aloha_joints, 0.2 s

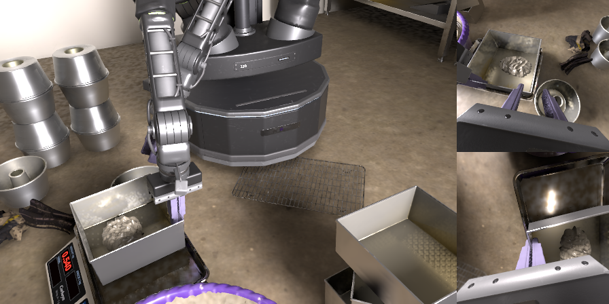R joints 18 59 -8 73 -25 45 -15, 559 -403 168, -6 -9 -99, 19 -98 7, 3. L joints -63 79 -10 72 27 14 134, 389 -424 258, 18 -54 -82, -98 -20 -8, 44. Torso joints 17. Camera 1202 -458 784, -79 24 -56, 33 94 -6
[-1.096, 1.386, -0.170, 1.249, 0.479, 0.244, 2.347, 0.40, 0.312, 1.029, -0.141, 1.266, -0.441, 0.789, -0.258, 0.03, 0.017]

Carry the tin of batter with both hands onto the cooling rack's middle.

[-1.097, 1.484, -0.186, 1.129, 0.486, 0.271, 2.364, 0.40, 0.306, 1.036, -0.146, 1.260, -0.444, 0.794, -0.251, 0.00, 0.016]
